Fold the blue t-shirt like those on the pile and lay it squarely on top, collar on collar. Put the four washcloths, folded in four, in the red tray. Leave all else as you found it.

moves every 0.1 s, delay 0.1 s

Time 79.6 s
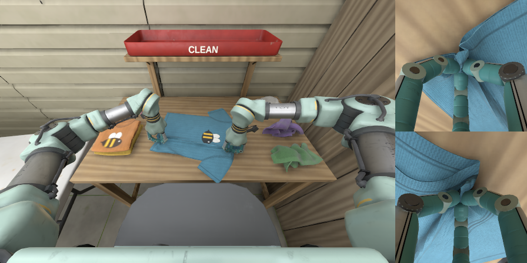C548 R540631338500600500483500401001t500491643i507504642m493504642e602554311 L453631353500600501517499598002t500509642i508495642m493496642e398576309 E500548

R500488498 L500487498
R499480498 L501479498t500476483
R499473498 L501473497500499500500m530517472
R499469498 L501469497
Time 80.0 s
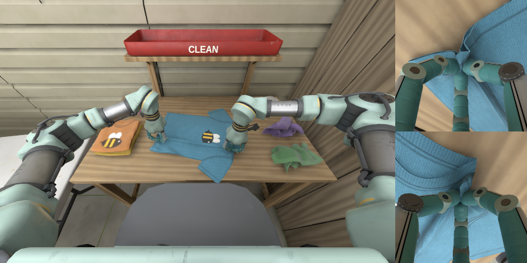C548 R540628337500600500483500401001t500491643i507504642m493504642e603553310 L453628352500600500517500598002t500509643i508495642m493496642e398574309 E500548

R500468498500499500500 L501467495
R500467498 L501466495500499500500
R500467497500498500500 L501466493499498500500
R501467496500498500500 L501466492
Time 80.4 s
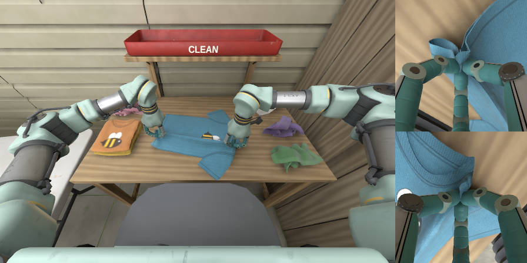C548 R540618337500600500484500401001t500491643i507504642m493504642e603547310 L453618352500600500516500599002t500509643i508495642m493496642e397568310 E500548

R501467495500498500500 L501466490499498500500
R502467495500498500500 L501467489500498500500
R502467495499498500500 L501468487500497500500
R502468494499498500500 L501468486
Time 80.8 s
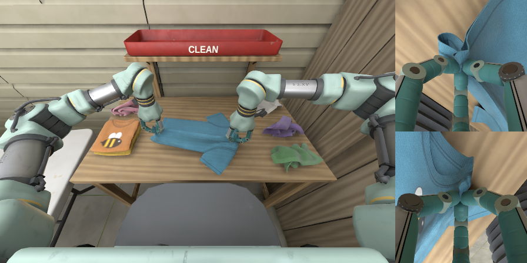C548 R540607336500600500486500401001t500491643i507504642m493504642e604540309 L454607349500600500514500599002t500509643i508495642m493496642e396561310 E500548

R502470494500498500500 L501470486499498501500
R502473494500498500500 L501473487499498500500
R502478495 L500479489
R502484496 L500484491
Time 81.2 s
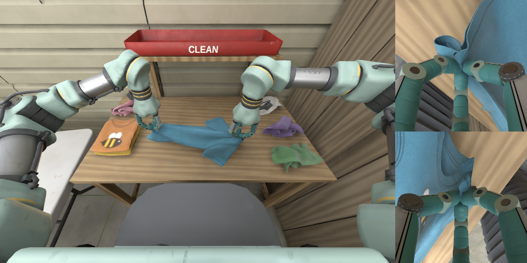C548 R541598334500600500488500401001t500491643i507504642m493504642e605535307 L454598345500600499511501599002t500509643i508495642m493496642e395555311 E500548

R501490497 L500490494
hold
hold
hold
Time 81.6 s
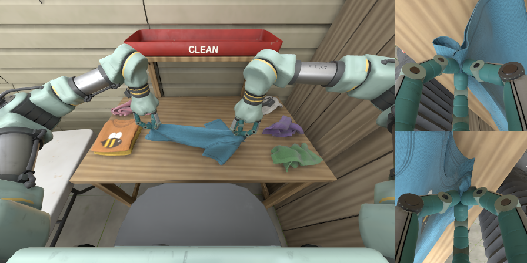C548 R541595334500600499489499401001t500491643i507504642m493504642e606532306 L454595343500600499511501599002t500509643i508495642m493496642e395553310 E500548

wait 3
R500495498500499500500 L500495497
R500490497 L500490495501499501500
R501483494 L500483491
R501477492500499500500 L500477487e500490500
R501472489501498500500 L501472483500499500500e499485499
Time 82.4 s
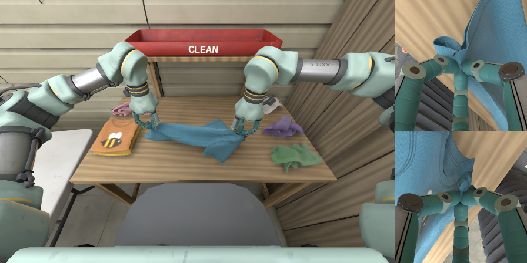C548 R541593333500600499489499401001t500491643i507504642m493504642e606531306 L454593342500600499510501599002t500509643i508495642m493496642e394552310 E500548

R500468487 L501469481500498500500e497478497
R501467485500498500500 L501467479500498500500
R501467484500498500500 L500467477500498500500
R501467483500497500500 L500467476500498500500
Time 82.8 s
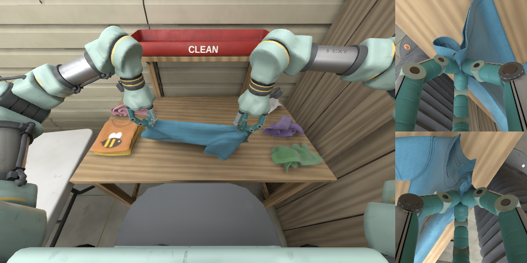C548 R541584330500600500491500400001t500491643i507504642m493504642e607525303 L454584337500600500508500600002t500509643i508495642m493496642e393545309 E500548

R500468482 L500468476500498500500
R500469481500498500500 L500469475500498500500
R501470480500498500500 L501470475500498500500
R501471480500498500500 L501471474500498500500e498477494
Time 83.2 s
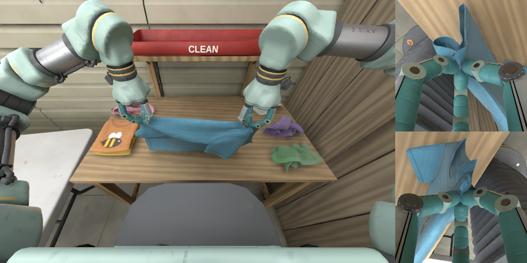C548 R541573325500600500494500400001t500491643i507504642m493504642e607519300 L454573329500600500506500600002t500509643i508495642m493496642e392538308 E500548

R501471479500498500500 L501471473500498500500e498478494
R500472479500498500500 L500472473
R500473477500498500500 L500473472500498500500
R500474476500498500500 L500474471e499478492
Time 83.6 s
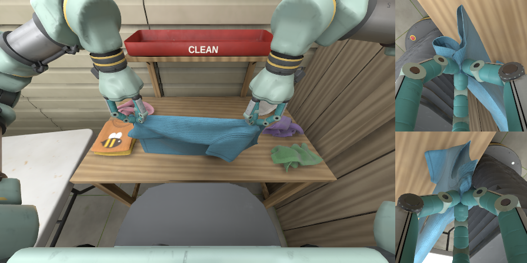C548 R542565318500600500496500400001t500491643i507504642m493504642e608514297 L455565321500600500504500600002t500509643i508495642m493496642e392532306 E500548

R500474475 L500475470e500478492
R501475473500498500500 L501476469500499500500e498475489
R501476472 L501477468500498500500e499478490
R501479472 L500478470
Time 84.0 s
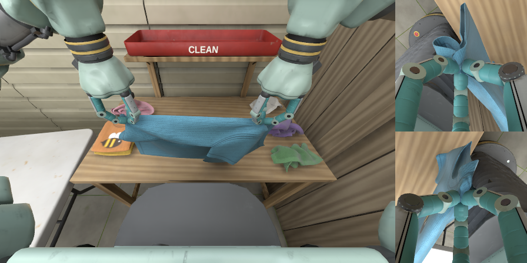C548 R542557311500600500498500400001t500491643i507504642m493504642e609510293 L455557312500600501503499600002t500509643i508495642m493496642e391525303 E500548

R500481475499499500500 L500481472
R500485479 L500485477499499500500
R500489484 L500489482
R500493490500499500500
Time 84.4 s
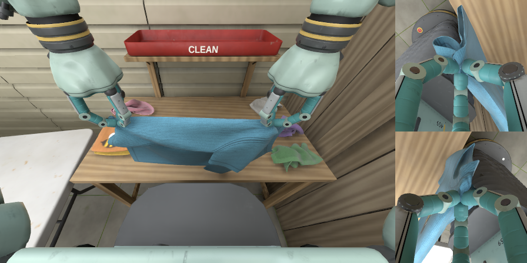C548 R542551303500600500499500400001t500491643i507504642m493504642e609506291 L455551304500600501501499600002t500509643i508495642m493496642e391520301 E500548

L500496494
hold
hold
hold
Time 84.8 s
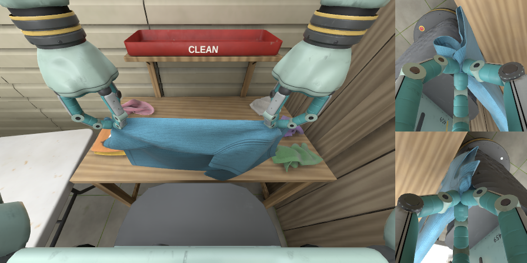C548 R542549301500600500500500400001t500491643i507504642m493504642e609505290 L455549301500600500500500600002t500509643i508495642m493496642e391519301 E500548

hold
hold
hold
R500501494 L500501495
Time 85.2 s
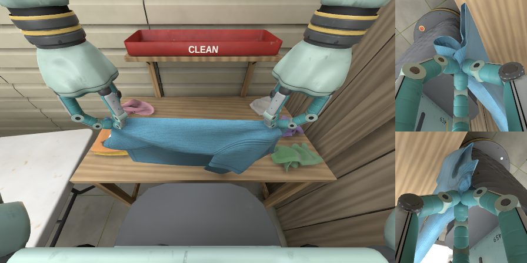C548 R542549301500600500500500400001t500491643i507504642m493504642e609505290 L455549301500600500500500600002t500509643i508495642m493496642e391519301 E500548

R500505489 L500504490
R500510484 L500509484
R500515482 L500515482
R499522486e503509505 L500522486
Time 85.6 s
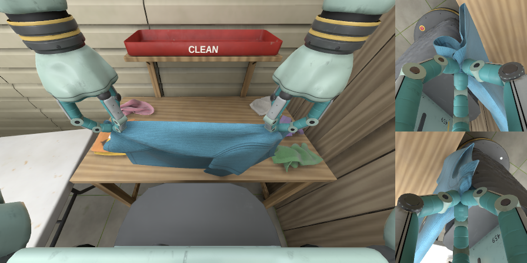C548 R542551298500600500500500400001t500491643i507504642m493504642e610506290 L455550299500600500500500600002t500509643i508495642m493496642e391520301 E500548

R499528492 L500529492
R499534498 L500534498
R500536502 L500536502
R500535506 L500535506
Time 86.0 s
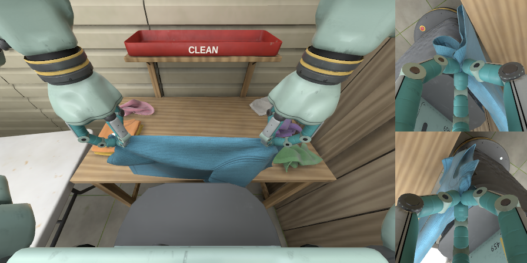C548 R542559296500600500500500400001t500491643i507504642m493504642e611510292 L455559296500600500501500600002t500509643i508495642m493496642e391527304 E500548

R500532510 L500532510
R500528517 L500528517
R500526524 L500526524
R500524529 L500524529
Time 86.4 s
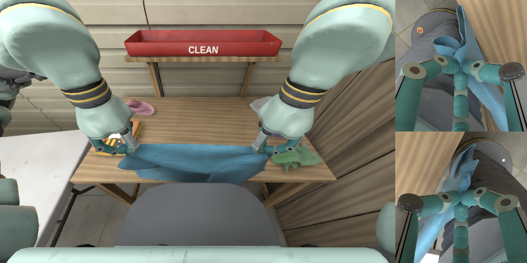C548 R542570299500600500500500400001t500491643i507504642m493504642e611516295 L455570299500600500500500600002t500509643i508495642m493496642e390535305 E500548

R501524531 L500524531
R501524530 L500524530
R501524529 L500523529
R500524528 L500523528
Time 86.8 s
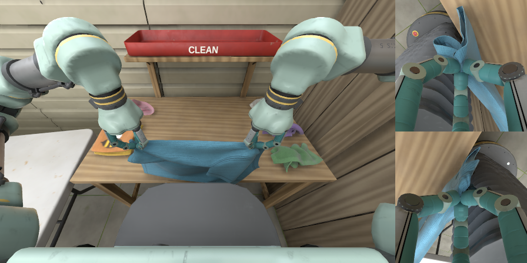C548 R542580310500600499500499400001t500491643i507504642m493504642e611523299 L455580310500600500500500600002t500509643i508495642m493496642e388540305 E500548

R500523528 L500523528
R500523528 L500523528
R500523528 L500523528
R500523528 L500523529
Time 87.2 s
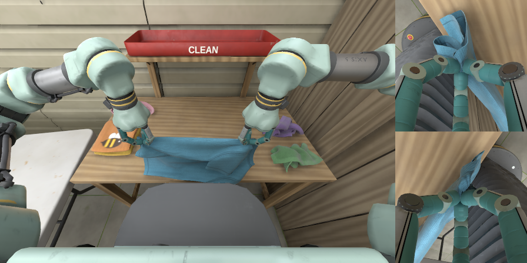C548 R542587318500600500500500400001t500491643i507504642m493504642e610527301 L455587318500600500500500600002t500509643i508495642m493496642e388544305 E500548

R500523529 L500523529
R500522529 L500523529
R500523529 L500522529
R500522529 L500522528
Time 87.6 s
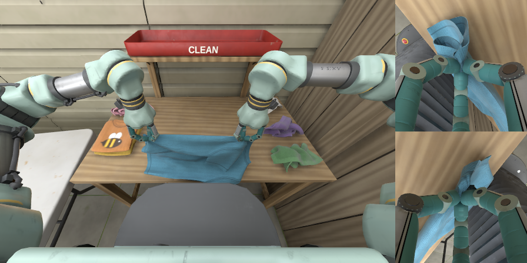C548 R542594327500600499500499400001t500491643i507504642m493504642e608531304 L455594328500600500501500600002t500509643i508495642m493496642e389547307 E500548

R500523529 L500522529
R501523528 L500523528
R500523528 L500523529
R500523528 L500523529e511518507
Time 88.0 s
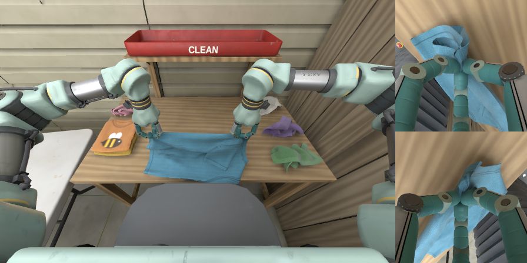C548 R542602337500600500500500400001t500491643i507504642m493504642e605536307 L455602337500600500501500600002t500509643i508495642m493496642e392551308 E500548

R500523529 L500523529e513518508
R500523529 L500523528e513515508
R500523529 L500523528e514513508
R501522529 L500522529
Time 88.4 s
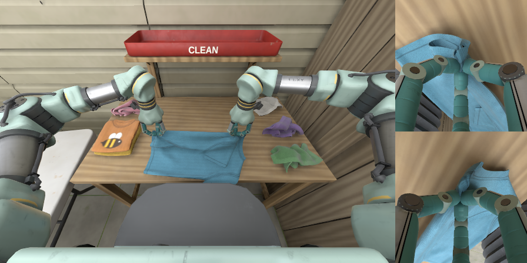C548 R542610347500600500500500400001t500491643i507504642m493504642e602541310 L455610347500600500500501600002t500509643i508495642m493496642e395556310 E500548

R501521529 L500521530
R501520530 L500520530
R500519530 L500519531
R500518531 L500518531
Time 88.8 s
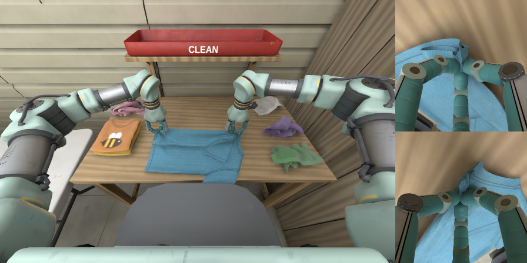C548 R542617356500600499500499400001t500491643i507504642m493504642e597545314 L455617357500600500501500600002t500509643i508495642m493496642e400559313 E500548

R500516532 L499517532
R500515533 L500515533
R500513533 L500513533
R500511531 L500511531
